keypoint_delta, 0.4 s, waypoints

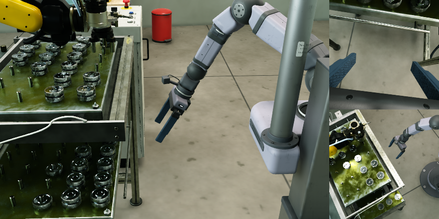R -20 735 1208, -49 87 -2, -4 0 100, 128. Camera 1452, 0 47 88, 100 0 0

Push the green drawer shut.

done
